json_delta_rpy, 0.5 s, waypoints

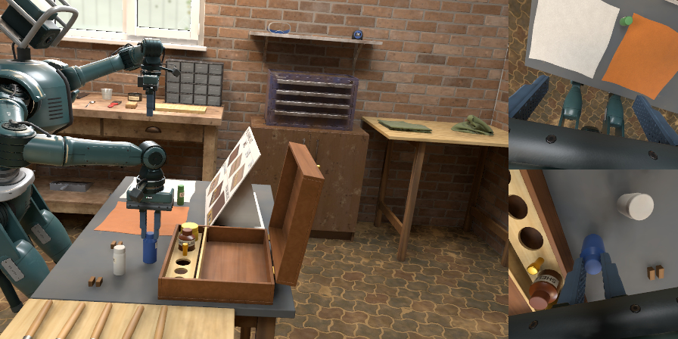R 444 -428 890, 0 0 -100, -99 11 0, 21. L 406 92 1121, 0 0 -100, 0 -100 0, 110. Base. Camera 521 -1559 1404, 15 95 -28, 99 -14 7

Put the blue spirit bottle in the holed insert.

{"right": {"position": {"x": 42.3, "y": -22.7, "z": 66.9}, "rotation": {"roll": 0.0, "pitch": -0.1, "yaw": 0.0}, "grip": 0.14}, "left": {"position": {"x": -0.2, "y": 0.1, "z": 0.3}}, "base": {"forward": -0.1, "left": 0.0, "turn_left": 0.0}}
